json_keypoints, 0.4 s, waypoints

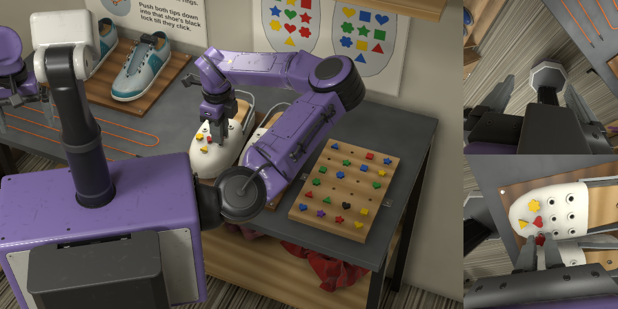R 473 -255 101, 0 0 -100, 82 -57 0, 18. L 439 176 246, 0 0 -100, 0 -100 0, 94. Base. Camera -782 -146 1263, 71 -8 -70, -15 -99 -4
{"right": {"points": [472.9, -255.4, 220.7, 457.1, -244.5, 100.7, 488.4, -266.0, 100.7]}, "left": {"points": [438.5, 175.8, 366.4, 438.6, 118.8, 246.4, 438.5, 232.8, 246.4]}, "base": [0.0, 0.0, 0.000]}

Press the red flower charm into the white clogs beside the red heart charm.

{"right": {"points": [472.7, -255.1, 198.6, 464.1, -249.2, 78.6, 481.0, -260.8, 78.6]}, "left": {"points": [438.6, 175.6, 366.4, 438.8, 118.6, 246.4, 438.6, 232.6, 246.4]}, "base": [0.2, 0.0, 0.000]}
